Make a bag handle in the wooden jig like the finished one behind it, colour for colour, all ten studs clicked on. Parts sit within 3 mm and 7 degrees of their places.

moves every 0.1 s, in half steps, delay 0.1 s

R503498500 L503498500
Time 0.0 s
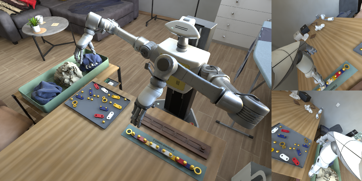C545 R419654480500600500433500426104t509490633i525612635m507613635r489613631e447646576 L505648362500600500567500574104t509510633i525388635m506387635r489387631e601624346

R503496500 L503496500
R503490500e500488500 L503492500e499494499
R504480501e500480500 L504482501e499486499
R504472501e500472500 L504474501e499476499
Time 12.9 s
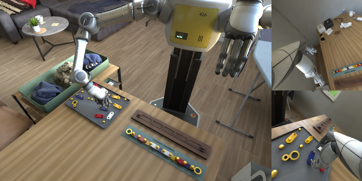C545 R445702422500600500593500462035t513515634i517586635m507547581r489543572e428607500 L561571353500600500537500593104t509510633i525388635m506387635r489387631e656548371

R500496500
hold
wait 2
R503508500
R503518500
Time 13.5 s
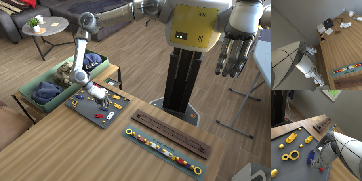C545 R444702422500600500593500462035t513515634i517586635m507547581r489543572e428607500 L561571353500600500537500593104t509510633i525388635m506387635r489387631e656548371

R504524501
R503522503
R503516503
R501510501
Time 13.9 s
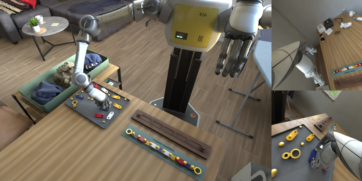C545 R445707422500600500593500462035t513515634i517586635m507547581r489543572e429610499 L561571353500600500537500593104t509510633i525388635m506387635r489387631e656548371

hold
hold
R504498501
hold
hold
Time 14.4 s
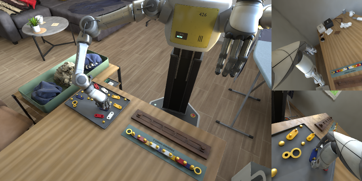C545 R445709422500600500593500462035t513515634i517586635m507547581r489543572e429611499 L561571353500600500537500593104t509510633i525388635m506387635r489387631e656548371

R501498501
Rt501504500i500497500
Rt501505500i500495500
hold
Ri500495500
Rt500502500i499495500
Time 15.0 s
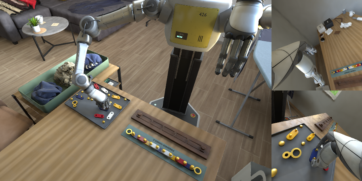C545 R445709422500600500593500462029t514520634i517582635m507547581r489543572e429611499 L561571353500600500537500593104t509510633i525388635m506387635r489387631e656548371

hold
Rt500499500i500499500
Rt500504500i501495499m500500498r500500498
Rt500505500m500500496r500500497
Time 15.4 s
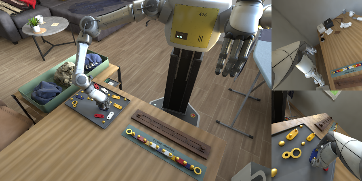C545 R445709422500600500593500462028t513519634i516580636m507547581r489543572e429611499 L561571353500600500537500593104t509510633i525388635m506387635r489387631e656548371

Rt500506499i500494499r500500497
Rt500506499m500500497r500500497
Rt500506499m500500497r500500497
Rt500506499m500500497r500500497
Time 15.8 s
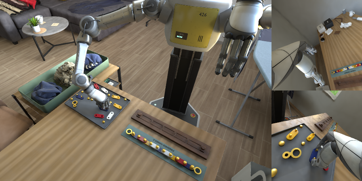C545 R445709422500600500593500462026t514521634i516579635m507547576r489543568e429611499 L561571353500600500537500593104t509510633i525388635m506387635r489387631e656548371

Rt500506499m500500497r500501497
Rt500505499i501494499m500500497
Rt500505499r500501498
Rt500505499r500501499
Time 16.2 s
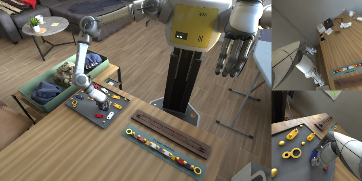C545 R445709422500600500593500462026t514521634i516579635m507547572r489544565e429611499 L561571353500600500537500593104t509510633i525388635m506387635r489387631e656548371

R501496501t500506500
R501490501t500506500
R503482500t500506500
R503476500t500506499
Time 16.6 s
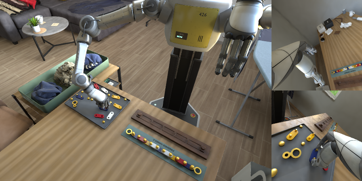C545 R445708422500600500593500462026t514520634i516578635m507547572r489545564e429611499 L561571353500600500537500593104t509510633i525388635m506387635r489387631e656548371

R506470500t500506499
R513462498500502500500t500506499
R526462489500504500500t500506499
R543468480500504500500t500506499
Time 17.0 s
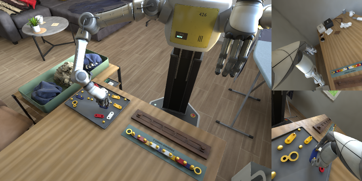C545 R446701422500600500592500462026t514520634i516578635m507547572r489545564e428607500 L561571353500600500537500593104t509510633i525388635m506387635r489387631e656548371

R562476470500504500500t500506499
R578482465500504500500t500506499
R589488459501506499500t499506499
R596492455501506499500t499506499
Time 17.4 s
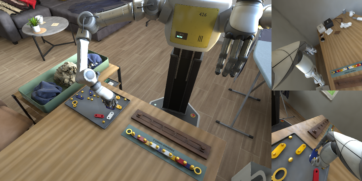C545 R460697415500600500591500459026t514521634i516578635m507547572r489545564e428605497 L561571353500600500537500593104t509510633i525388635m506387635r489387631e656548371

R601494452499504499500t499506499
R603496453497504500500t499506499
R603498453500504500500t499506499
R603496453500506500500t499506499
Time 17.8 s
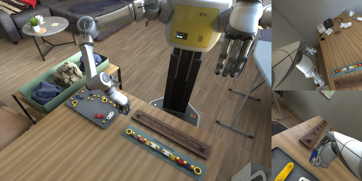C545 R481697404500600500589500455026t514521634i516578635m507547572r489545564e429607485 L561571353500600500537500593104t509510633i525388635m506387635r489387631e656548371

R603496453t499506499
R601496454499504499500t499506499
R603496453499504499500t499506499
R603498453500506500500t499506499
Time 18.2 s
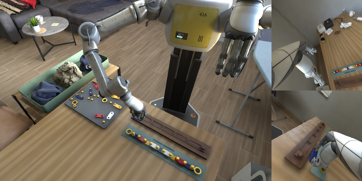C545 R502697394500600500588500452026t514520634i516578635m507547572r489545564e434608468 L561571353500600500537500593104t509510633i525388635m506387635r489387631e656548371

R601498452500506500500t499506499
R600496453t499506499
R601496454497504500500t499506499
R601496454499506501500t499506499
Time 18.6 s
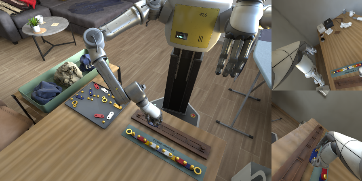C545 R524697383500600500586500449026t514520634i516578635m507547572r489545564e444607448 L561571352500600500537500593104t509510633i525388635m506387635r489387631e656548371

R603496453500506500500t499506499
R603496453499504499500t499506499
R601498454497504500500t499506499
R600496453499506501500t499506499
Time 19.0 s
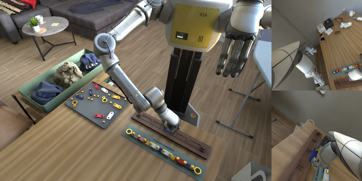C545 R548697371500600500584500446026t514521634i516578635m507547572r489545564e464605426 L561571352500600500537500593104t509510633i525388635m506387635r489387631e656547371

R594498456500506500500t499506499
R587500461499504499500t499506499
R576502467497504500500t499506499
R564502472497506500500t499506499
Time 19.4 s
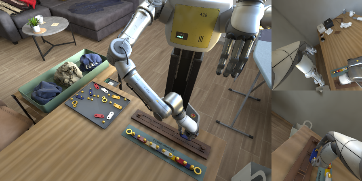C545 R567697362500600500582500443026t514521634i516578635m507547572r489545564e482606415 L561571352500600500537500593104t509510633i525388635m506387635r489387631e656547371

R547504478t499506499
R532508486499504499500t499506499
R520508493t499506499
Rt499506500
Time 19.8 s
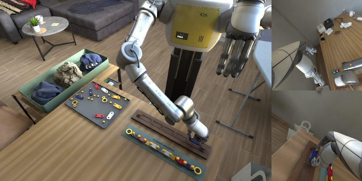C545 R575699358500600500581500441026t514521634i516578635m507547572r489545564e489607413 L561571352500600500537500593104t509510633i525388635m506387635r489387631e656547371

Rt499506500
Rt499506499
Rt499506499
Rt499506499
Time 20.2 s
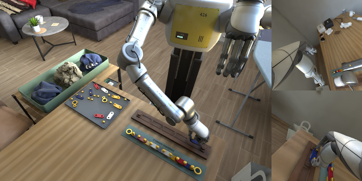C545 R575699358500600500580500441026t514520634i516578635m507547572r489545564e490608412 L561571352500600500537500593104t509510633i525388635m506387635r489387631e656547371

Rt498506499
R497498506t498506499
Rt498506499
Rt498506499
Rt498506499
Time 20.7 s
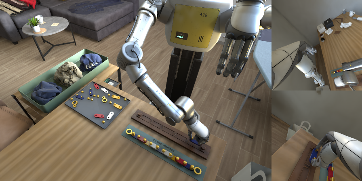C545 R575699358500600500580500441026t514520634i516578635m507547572r489545564e490608413 L561571352500600500537500593104t509510633i525388635m506387635r489387631e656548371

Rt498506499
R500500503t498506499
R500508503t498506499
R500518503500498500500t498506499
R500524503t499506499
R500524503t499506499
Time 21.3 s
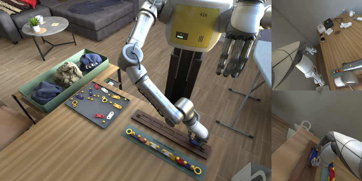C545 R575702358500600500581500441026t514520634i516578635m507547572r489545564e490610413 L561571352500600500537500593104t509510633i525388635m506387635r489387631e656548371

R499516504t499506499
R497508503t499506499
R499504504t499506499
Rt499506499
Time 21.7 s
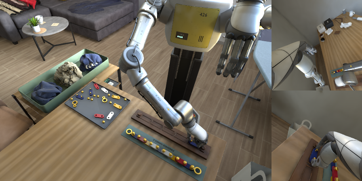C545 R575706358500600500581500441026t514520634i516578635m507547572r489545564e491614414 L561571352500600500537500593104t509510633i525388635m506387635r489387631e656547371

Rt499506499
R500498503t499506499
Rt499506499
Rt499506499
Rt499504500i501496500
R499496504t499501500i500499500
R496496504t500499500i500501500
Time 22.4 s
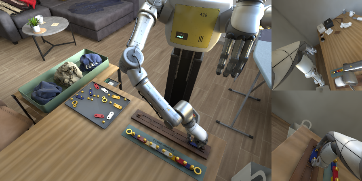C545 R575706358500600500581500441026t514520634i516579635m507547572r489545564e491614414 L561571352500600500537500593104t509510633i525388635m506387635r489387631e656548371

R495492506
R495490506t500499500i500501500
R495484506t500499500i500501500
R495480506t500497500i500503500
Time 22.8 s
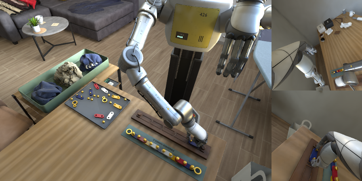C545 R574705359500600500581500441029t513519634i516581635m507547572r489545564e490612414 L561571352500600500537500593104t509510633i525388635m506387635r489387631e656548371

R493476507i500503500
R492474509
R479474516i500502500m500500503r500499503
R463474526m500500506r500499505
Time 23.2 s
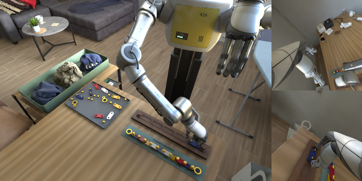C545 R573701360500600500581500441032t513517634i516583635m507547572r489545564e488609414 L561571352500600500537500593104t509510633i525388635m506387635r489387631e656548371

R448476536500498500500m500500506r500499505e450466514
R434482545m500500505r500499504e455436508
R422488553m500500503r500499503e455430510
R415490558e440452527
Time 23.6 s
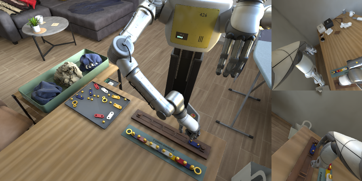C545 R563696366500600499582499442033t513516634i516585635m507547578r489544569e479598415 L561571352500600500537500593104t509510633i525388635m506387635r489387631e656548371

R411496562m500500501r500500501e424482544
R407498564
R405500565
R405500565
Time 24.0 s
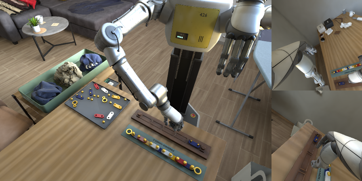C545 R544695378500600499581499442033t513516634i516585635m507547580r489543571e465589423 L561571352500600500537500593104t509510633i525388635m506387635r489387631e656548371

R407500566
R408500565
R409500563
R408500562
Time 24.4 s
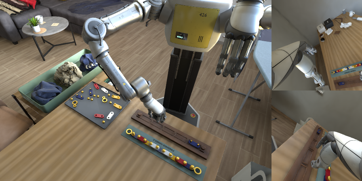C545 R523695391500600499581499442033t513516634i516585635m507547580r489543571e446591441 L561571353500600500537500593104t509510633i525388635m506387635r489387631e656548371

R407500564
R408500562
R408500562500498500500
R406500561
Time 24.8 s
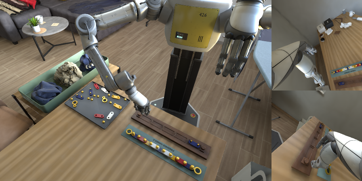C545 R503695404500600499582499442033t513516634i516585635m507547580r489543571e432596467 L561571353500600500537500593104t509510633i525388635m506387635r489387631e656548371

R408500559
R409502558
R415506555
R423510549
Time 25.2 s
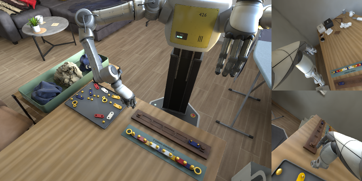C545 R481696418500600499582499443033t513516634i516585635m507547580r489543571e427598496 L561571353500600500537500593104t509510633i525388635m506387635r489387631e656548371

R438514541
R451518533
R467522521
R484522512
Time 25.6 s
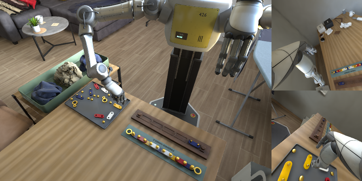C545 R469699426501600499582499443033t513516634i516585635m507547580r489543571e427599504 L561571353500600500537500593104t509510633i525388635m506387635r489387631e656548371

R495514506
R500504503
hold
hold
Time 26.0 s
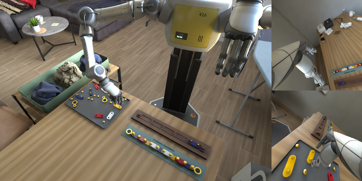C545 R466702427500600500582499443033t513516634i516585635m507547580r489543571e427601506 L561571353500600500537500593104t509510633i525388635m506387635r489387631e656548371

hold
hold
R503498500
R504498498
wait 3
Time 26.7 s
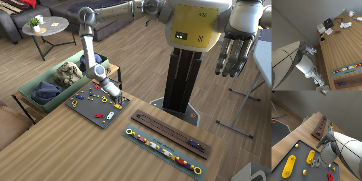C545 R466702427500600499582499443033t513516634i516585635m507547580r489543571e427601505 L561571353500600500537500593104t509510633i525388635m506387635r489387631e656548371

R503510503t500499500i500502500
R503520503
R504524501
R503520500
